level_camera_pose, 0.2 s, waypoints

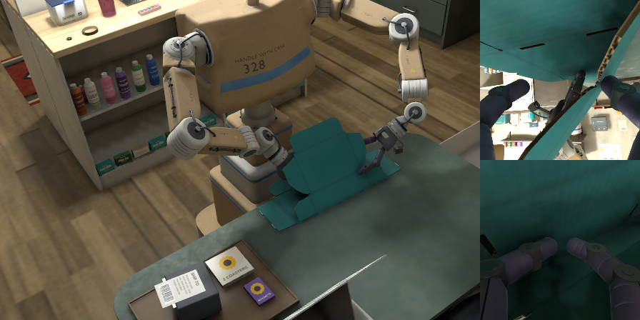R 131 1176 1254, 69 69 -22, 70 -55 45, 8, tips 0 -11 144, 0 14 147. L 268 1146 1331, -78 57 -24, 25 -6 -97, 67, tips 0 47 146, 0 -37 146. Base. Camera 1196, -6 64 77, 100 9 0
R533794564569569478570445545008t500500500i500500500 L567786583422557476525494403067t500500500i500500500 B500500500

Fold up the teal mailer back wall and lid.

R532797564568570479571446545043t500465507i500500499 L568781579423554465539495408054t500491500i500506500
